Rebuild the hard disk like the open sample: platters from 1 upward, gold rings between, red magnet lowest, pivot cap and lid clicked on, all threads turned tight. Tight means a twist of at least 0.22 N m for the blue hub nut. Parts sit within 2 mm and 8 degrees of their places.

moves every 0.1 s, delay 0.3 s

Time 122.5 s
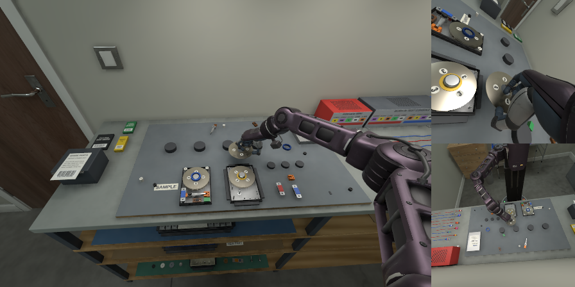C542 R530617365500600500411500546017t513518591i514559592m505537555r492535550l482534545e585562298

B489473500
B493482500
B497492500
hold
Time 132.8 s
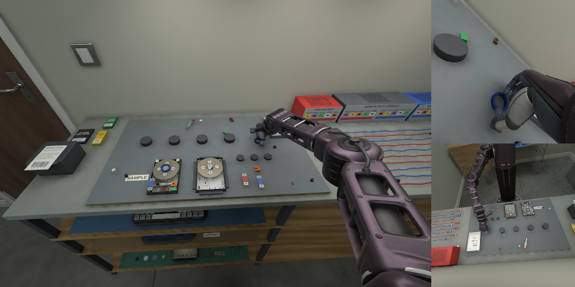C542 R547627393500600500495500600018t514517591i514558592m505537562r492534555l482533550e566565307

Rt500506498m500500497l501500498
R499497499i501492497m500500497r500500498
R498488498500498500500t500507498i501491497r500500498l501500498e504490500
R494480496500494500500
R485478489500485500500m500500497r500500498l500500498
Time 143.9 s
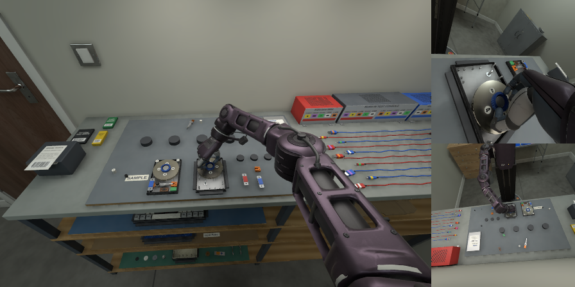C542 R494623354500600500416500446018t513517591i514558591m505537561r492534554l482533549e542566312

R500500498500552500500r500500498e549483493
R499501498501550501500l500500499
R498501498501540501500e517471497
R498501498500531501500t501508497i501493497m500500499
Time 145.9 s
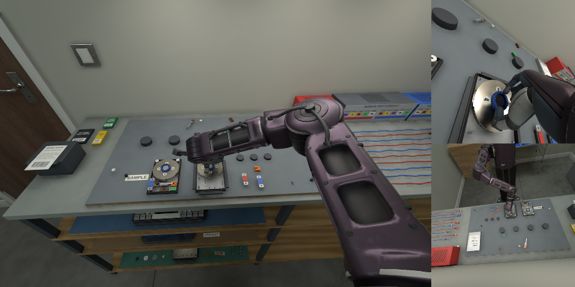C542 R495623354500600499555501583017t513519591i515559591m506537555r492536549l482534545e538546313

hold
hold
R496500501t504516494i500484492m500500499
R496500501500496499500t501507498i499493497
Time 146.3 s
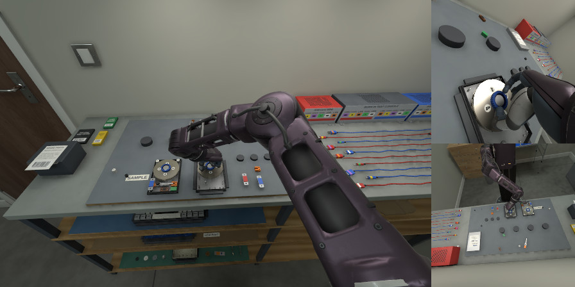C542 R495623353500600500584500554017t513519591i517559591m506538554r491536548l481535543e526544312

R497500501500478500500t500499500i500501500m500500501
R497501501500459500500t500497500i501503500m500500501e529492503
R498501500499449500500t500496500e541496503
R499500499499447500500e549506502
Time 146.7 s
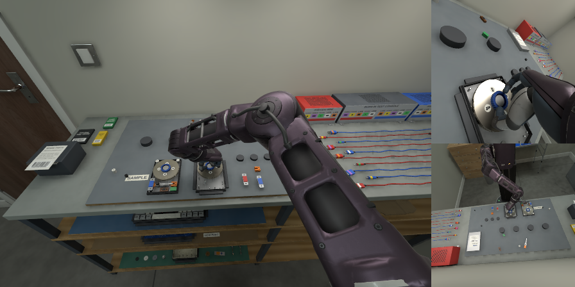C542 R495623353500600500577500564017t513519591i516560591m506538553r491536548l481535543e528543311

R499499500500446500500
R499499500501447501500m500499502r500500501l500500501e547509496
R499499500501448501500i498501500m500499504r500499504l501498502
R500499500500449500500i497501500m500499506r500499503l501498505e531505494
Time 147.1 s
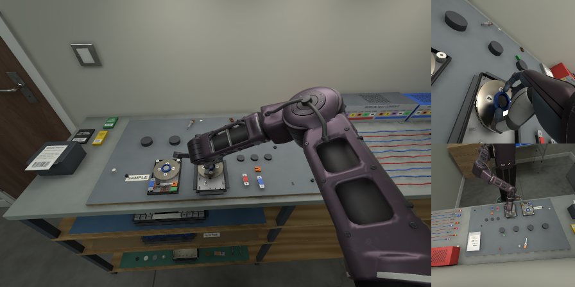C542 R494623353500600499509501600022t513515591i517562591m506538554r491536548l481535543e547543312

R499499500500459500500m500500505r501497504l500499503
R499499501501472501500m500500504r501498503l500500501
R499499500500477500500t501500500i499500500m500500503l500500501
R499499500500478500500r500501503l501499503e495491500
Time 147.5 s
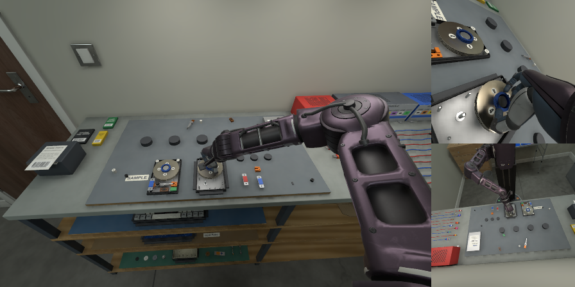C542 R494623353501600499447501585022t513515591i515563591m506537558r491535551l482533546e558545310

R499498501501478500500
R499500500501476500500
R499500499500474500500
R500500499500474500500
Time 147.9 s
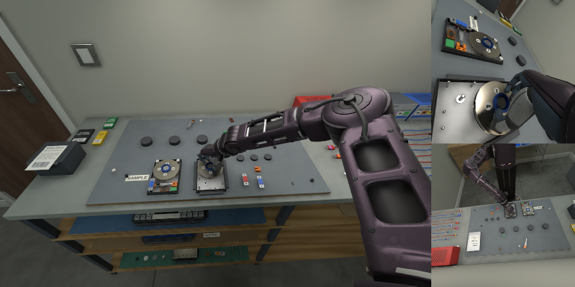C542 R494623354501600500421501561022t513515591i514563591m506537562r492533554l482533549e558541309

R499500499500469500500
R498500498500459500500
R498500498500451500500e466523506
R499500499501447500500
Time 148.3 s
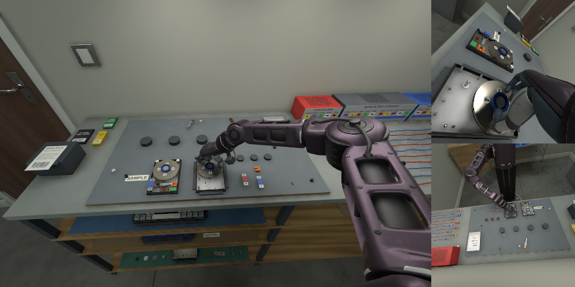C542 R494623354500600500404500527022t514515591i514563591m506537562r492534555l482533550e563554309

R498500499501455500500
R498499498500474499500
R499499498
R500499499501499499500
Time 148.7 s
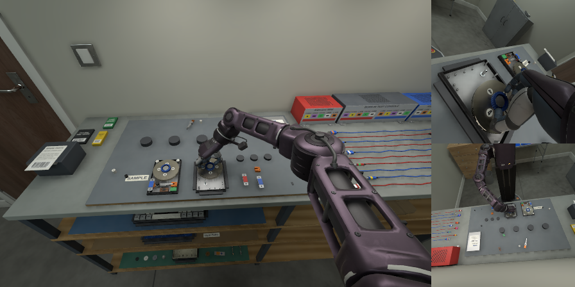C542 R494623354499600500409499458022t514515591i514563591m506537562r492534555l482533550e550565311

R500500499
Rt500501499
hold
hold
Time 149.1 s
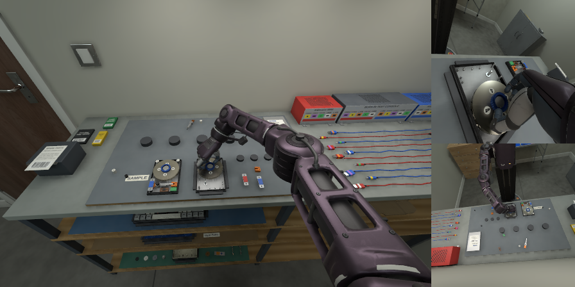C542 R494623354499600500416499446022t514515591i514563591m506537562r492534555l482533550e542566312

Ri500497500
Rt500499500i501495500
hold
Rt500501500i500499500
Rt500506500i500496499m500500499r500500499l500500499
Rt500507499i500496498m500500498r500500498l500500498
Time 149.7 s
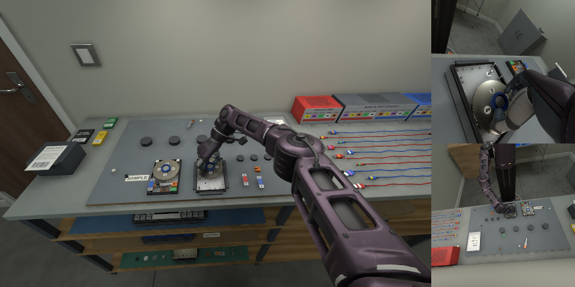C542 R494623354500600500416500446020t514515590i514560591m506537562r492534555l482533550e542566312

Ri500497499m500500497
hold
R499500498500501500500
R499501499500518499500i501496499r500501499l500501499
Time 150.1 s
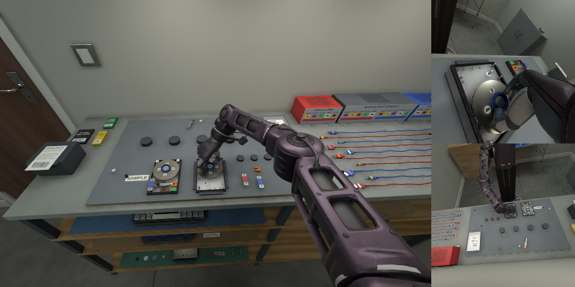C542 R494623354500600500416500446018t513517591i514558591m506537560r492534554l482533548e542566312

R499501499500539499500t501504499e549491496
R499501499500550500500
R499501498500552501500
R499501498500544501500e526472494
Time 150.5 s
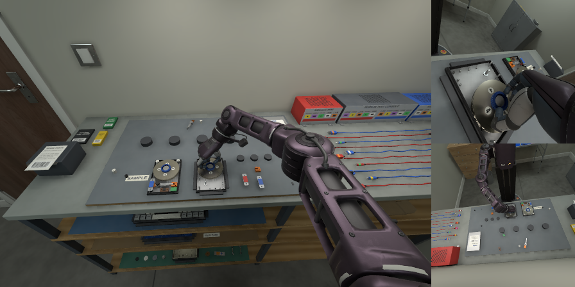C542 R494623354501600501404501471018t513517591i514558591m506537559r492534553l482533547e552564311

R498501497500534501500
R497501497500529500500
R497501497500528500500
R498501497500525501500e478463502
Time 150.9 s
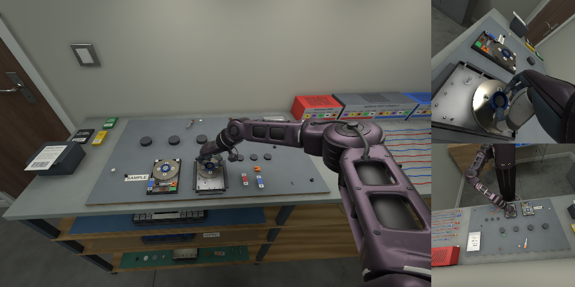C542 R494623354501600500404501529017t512518591i515559591m506537559r492535553l482534547e562556309

R498501497499522501500t503504498i500496499e489481500
R497501497499520500500e504506500
R498501498500521500500
R498501499501523500500
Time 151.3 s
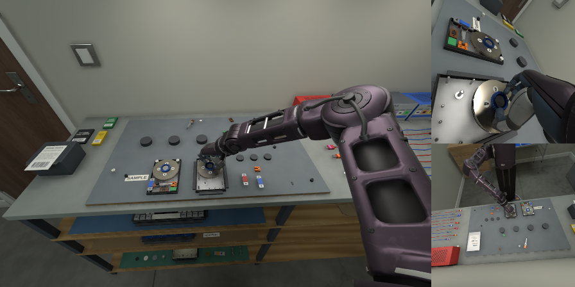C542 R495623354500600500425501566017t512518591i514559591m506537559r492535553l482534547e557540309

R498501499500533500500
R498501499500546500500t502506498i501494499m500500499r500500499e485513505
R498501498500552500500
R498501498501553500500t502507497i501493498l500500499e464506507
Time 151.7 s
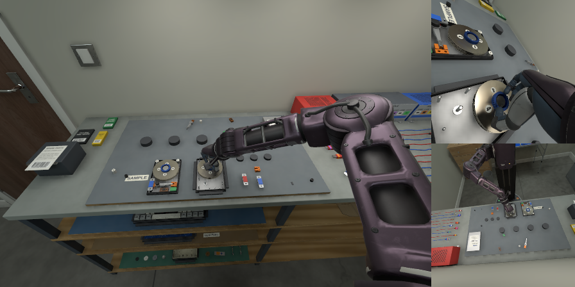C542 R495623354500600500448501585017t513518591i514559591m506537559r492535553l482534547e560544310

R498501498500553500500e457503506
R498501498500554499500t502508497i501491497m500500499r500500499e449495503
R498502498500553499500e442489499
R498501498500551499500t502510497i502490497m500500498l500500499e443490495
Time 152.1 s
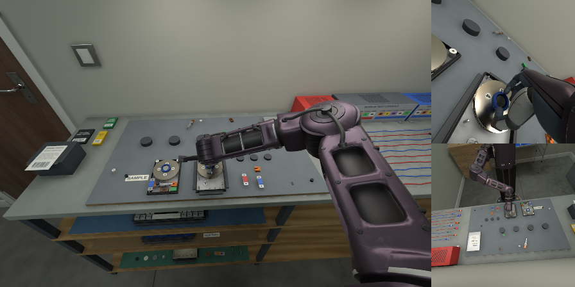C542 R495623354500600500520500598017t513518591i514559591m506537558r492535552l482534547e551549312

R498501499500533500500e465496495
R498501499500513500500t502511496i502488496r499501499
hold
Rt502512495i501487495m500500499r500501499
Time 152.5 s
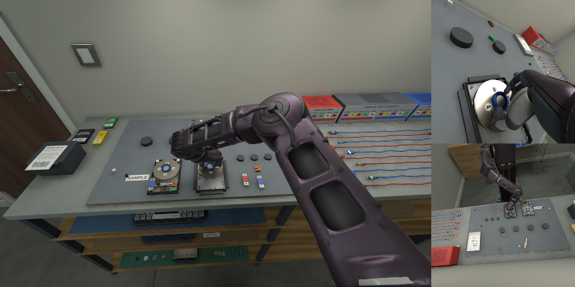C542 R495623353500600500583500556017t513519591i514560591m506537557r492534551l482534546e527545311

Rt501510496i501489496r500500499
R498500499t501504499i501496499
R498500499500498500500t500499500i501501500m500500501r500500501
R498500500500481500500t499497500i500503500m500500501r500500501
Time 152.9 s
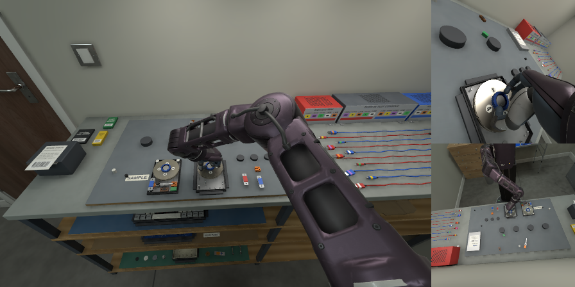C542 R495623353500600500584500554017t514518591i514560591m506537556r492535550l482534545e526545311

R499501500500460501500
R500501499500450501500e542493503
R500500499500448500500t500499500m500500502r500500501l500500501e553506502
R500499500500448500500m500500504r500499503
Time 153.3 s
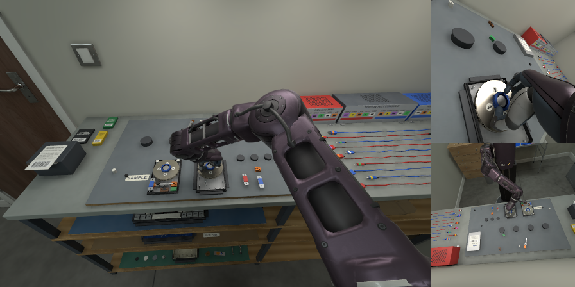C542 R495623354500600500564500576020t513516591i514562591m506537556r492535551l482534545e531542311

R499499500500448501500r500498503l500500501e546505496
R498499499500448501500m500500503r500499503l500500501e542506494
R499500499500449500500m500500502l500500501e533507494
R500499500500459500500m500500502r500500502l500500501
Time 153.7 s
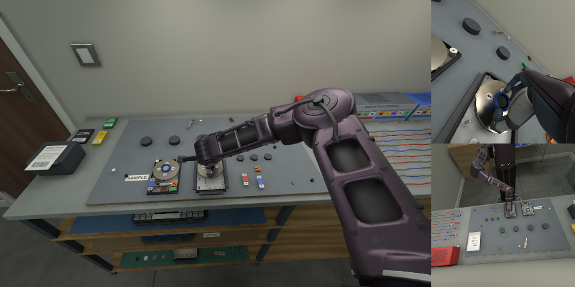C542 R494623354500600499492501600021t513516591i514562591m506537560r492534553l482534546e551543311

R499499501500470501500l500500501
R498499500500476501500i499501500l500500501
R499500500500478500500l501499503e497495500
R500499501501477500500l501499502
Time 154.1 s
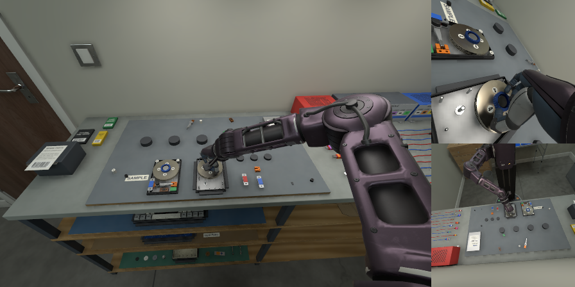C542 R494623354501600499435501576021t513516591i514562591m506537562r492534555l481534548e559543309

R500500500501475500500
R499500499500474500500
R499500498500473500500
R498500499500469500500
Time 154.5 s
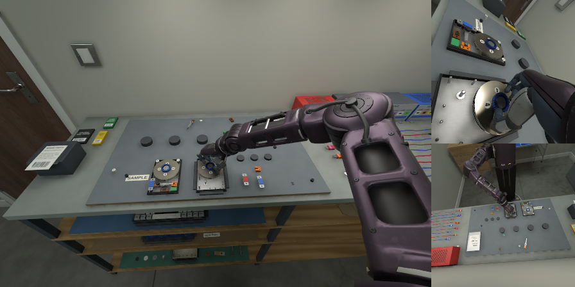C542 R494623354500600500416500554022t513515591i513563591m506537562r492534556l482533550e560543309

R498500499500459500500
R499500498500451500500e467522506
R499500498501448500500
R498499498501454500500
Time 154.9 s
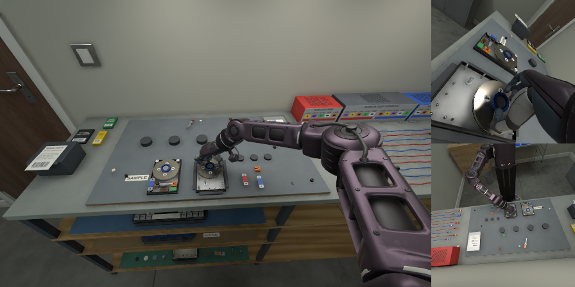C542 R494623354500600499400501504022t513515591i513563591m506537562r492534556l482533550e560562309

R498499498500475500500
R499499499500493499500
hold
hold
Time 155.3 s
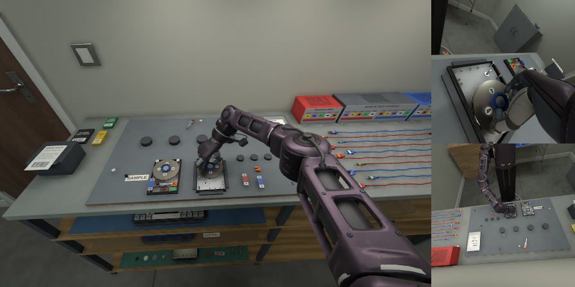C542 R494623353499600499415499447022t514515591i513563591m506537562r492534556l482533550e543566311

R499500499i501495501
Ri501495500
hold
Rt500503499i500499499
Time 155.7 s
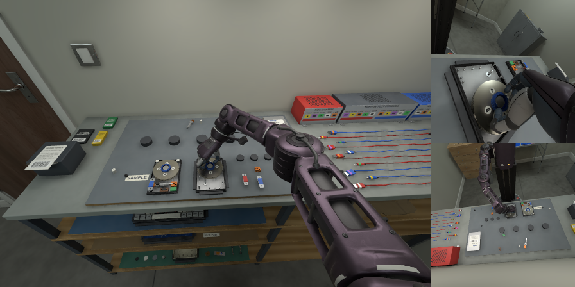C542 R494623354500600500416500446022t514515591i514563591m506537562r492534556l482533550e542566312

Rt500505499i500498499m500500499r500500499l500500499
Rt500505499m500500498r500500498
Rt500506499i500497499l500500498
Rm500500498
R498500499501508500500r500501499
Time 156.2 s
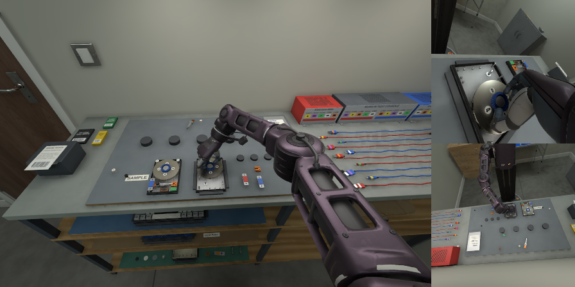C542 R494623354500600500416500446018t514517590i514559591m506537562r492534555l482533549e542566312

R499500499501528499500e538494498
R499501499500545499500r500501499l500501500
R500501498500552500500t501505498i500496499m500500499e547481493
R499500498501549501500
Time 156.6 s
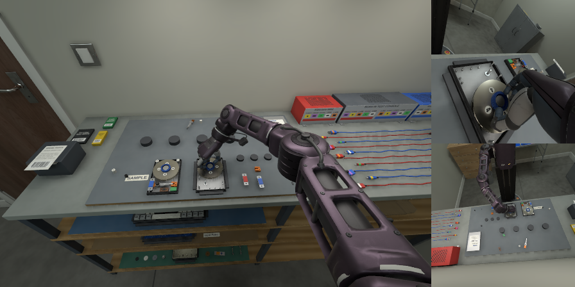C542 R494623354500600501411501455018t513517591i514558591m506537560r492534553l482533548e544566311

R498500498500539501500
R498501498500530501500t503506498i501494498r500500499l500500499
R497501498500528500500e488460502
R497501498500526500500t503507498i501493498m500500499e479457502
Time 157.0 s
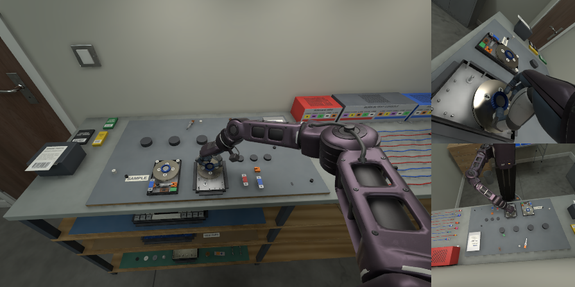C542 R494624354501600500404501529017t512518591i514559591m506537559r492535553l482534548e563556309

R498501498500524500500e482471501
R498501497499522500500t503509497i501491497r500500499l501500499e496494500
R498501498500521500500
R498501498501521500500t504510497i502490497m500500499r500500498
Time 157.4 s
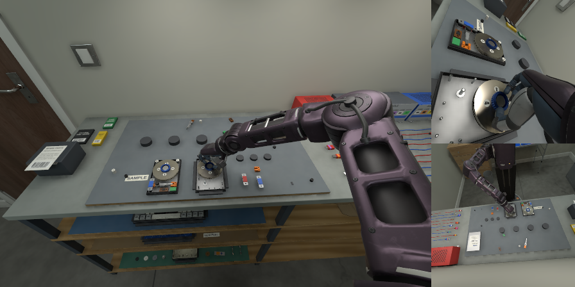C542 R495623354501600500423501563017t512518590i514559591m506537558r492535552l482534547e557540309

R498501498501529500500i502489496
R498501498500541500500t503511497i502488496m500500498l500500499
R498501498500550500500t503512496i502488495e480513506
R497501498500552499500e467506507
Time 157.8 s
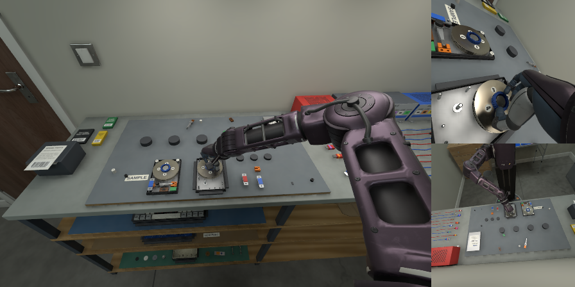C542 R495623354500600499450501587017t512519591i514559591m506537557r492535550l482534546e559545309

R497501498500553499500t503513495i502486494r500501499l500501499e461504506
R497501498500553499500e454500504
R498501498500552499500t504515495i503485494m500501499e445491501
R498501498500553499500e442490497
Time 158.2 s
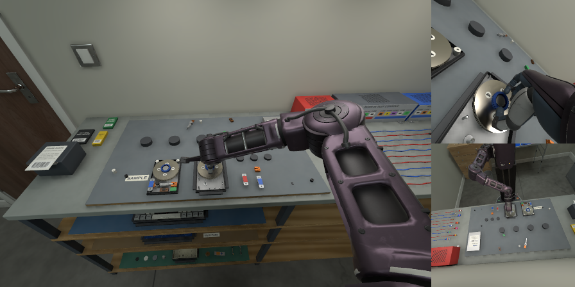C542 R495623354500600499523501597017t512519591i514559591m506537556r492535550l482534545e548549312

R497501499501542499500t503516494i503484493r500500499e456494494
R497501499501521500500
Rt503517493i502482492m500500499l500500499
hold
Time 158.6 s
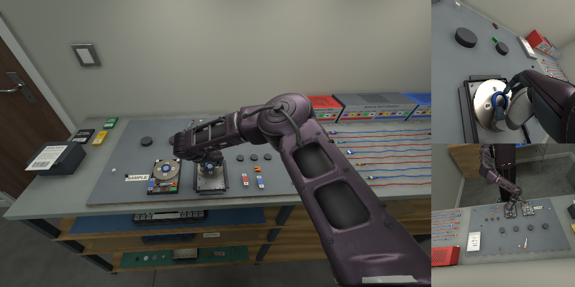C542 R495623353500600499581501558017t513519591i515560591m506538555r492535549l482535544e528545312

Rt504518493i504482491r499501499
Rt502510497i502490496r500500499
R498500500t499500500i500499500m500500501r500500501l500500501
R497500501500488500500t499497500i499502500r500500501
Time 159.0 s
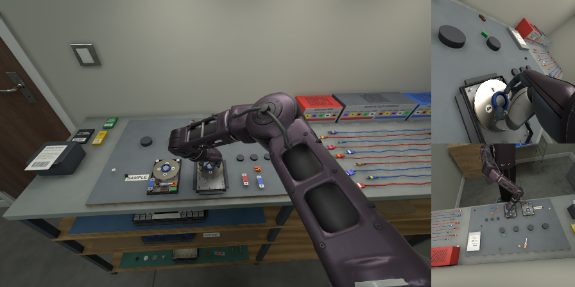C542 R495623353499600500584501554017t513519591i514560591m506538554r492535548l482535544e526545311

R498501501500467500500t500496500i499503500
R499501500500453500500t500497500e534489502
R499500499500449500500e547500502
R499499499500447500500m500500501r500499501e553507500
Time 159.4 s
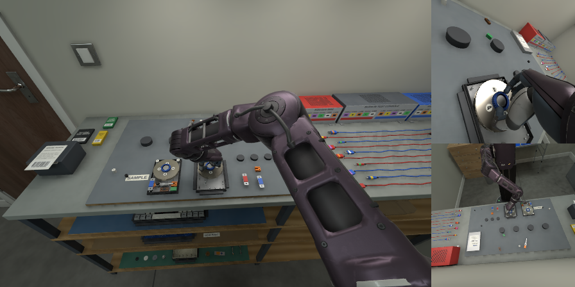C542 R495623354499600500570501572020t513517591i514561591m506538555r492536549l482535544e531543311

R500499500500448500500m500499503r500500502l500500501
R499499500500448500500m500499503e541506495
R499499500500448500500i500501500m500499504r500500502l500500501
R500499500500454501500t501500500m500500504l501498503e525504495
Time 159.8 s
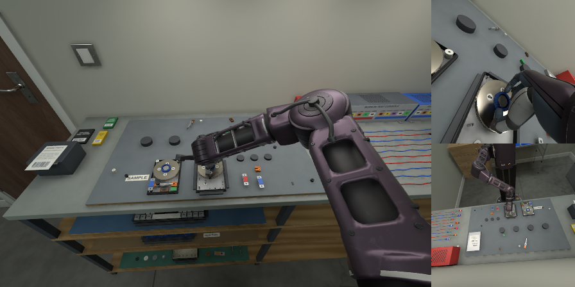C542 R494623353500600499509501600022t513516591i514563591m506538555r492535549l482535544e545543312

R500499500501467501500r500500502l501499503
R499500500500474501500m500500503r500500502l500500502
R499499500500477500500l500500501
R499498501501478500500r500500502l500499502e500500500
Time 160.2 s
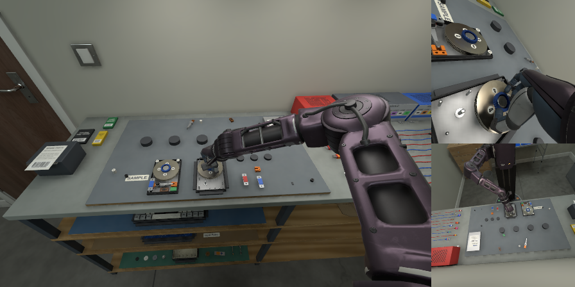C542 R494624353501600499438501579022t513516591i514563591m506537561r492535552l482533547e560545309

R499499501501477500500
R499500499500474500500l500500501
R499500499500473500500t499500500r500499501
R499500499500472500500
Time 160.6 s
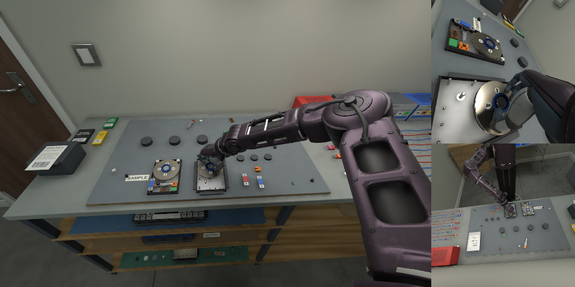C542 R494623354501600500416501554022t514515591i514563591m506536562r492535554l482533549e561545309

R499500499500463499500
R499500498501453500500e474525505
R498500498500448501500
R498500499500450500500
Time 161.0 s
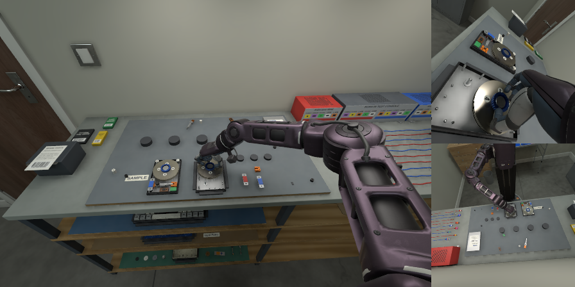C542 R494623354501600500402501519022t514515591i514563591m506536562r492534555l482533550e563557309

R498500498500467500500
R499499498501486499500
hold
hold
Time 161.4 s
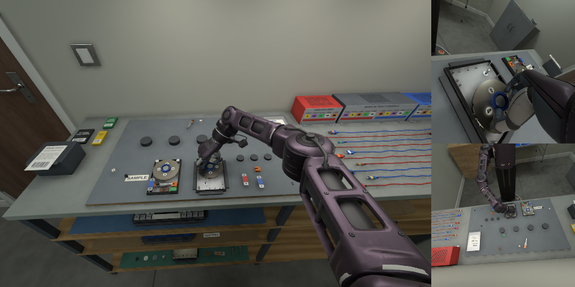C542 R494623354499600500413499451022t513515591i514563591m506536562r492534555l482533550e546566311

R499500499
R499500499
Rt500503500i500495500
Rt500501500
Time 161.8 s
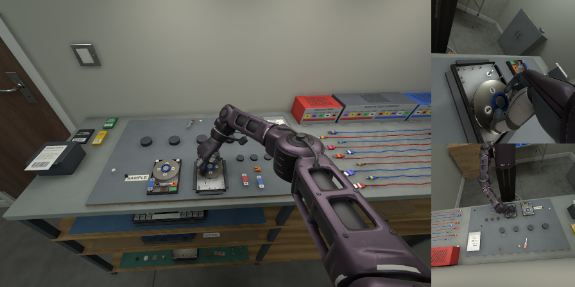C542 R494623354500600500416500446022t513515591i514563591m506536562r492534555l482533550e542566312

Ri500495500
Rt500502500i500499500
Rt500505499i500498499m500500499r500500499
Rm500500498l501500499
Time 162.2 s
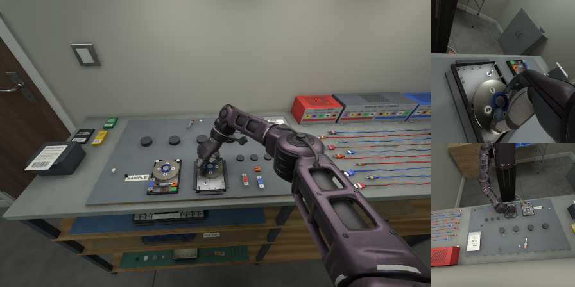C542 R494623354500600501416501446019t513516591i514559591m506536562r492534555l482533550e542566312

R499500499500510500500t501506499i501496499r500500498
R499500499500530500500m500500498l501500498e540494497
R499500499500546500500l500500499
R500501499500552500500e547481492
R499501498500548501500
R499501498500539501500i500496499
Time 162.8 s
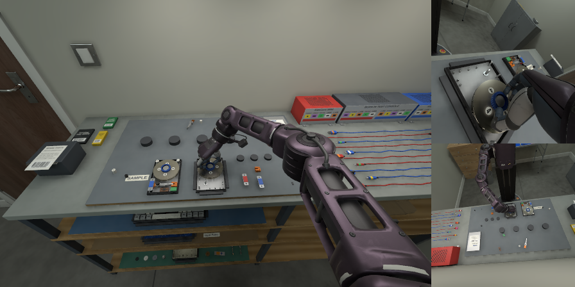C542 R494623354501600501407501464018t513517591i514558591m506536560r492534554l482533548e550565311

R498501498500531501500
R498501498500528500500e488460502
R498501498500526500500
R498501497500523500500e483472501
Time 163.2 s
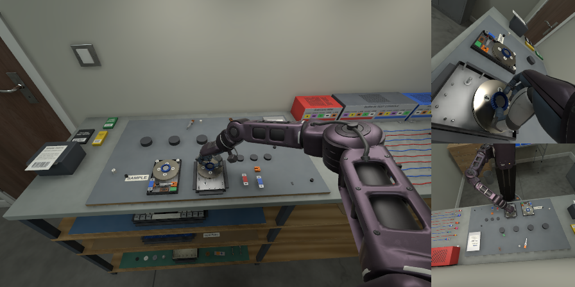C542 R494623354501600500405501531017t513518591i514559591m506536560r492534553l482533548e563555309

R498501497499522500500e500500500
R498501498500522501500
R499501499501523500500t503505498i501494498m500500499r500500499l500500499
R498501499500531500500
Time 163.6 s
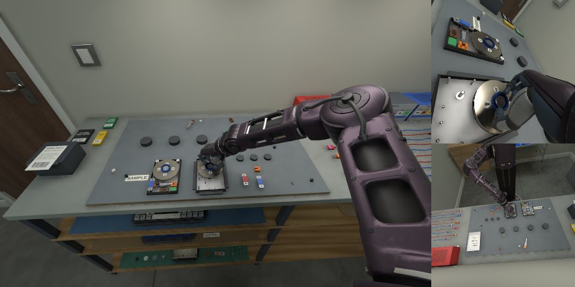C542 R495623354501600500423501564017t512518591i514559591m506536560r492534553l482533548e557540310

R498501499500544500500t502507498i501493498m500500498
R498501498500551500500i501492498r500501499e478512506
R498501498500552500500t502508497i502491497l500501499e465504507
R498501498501553500500e458501506
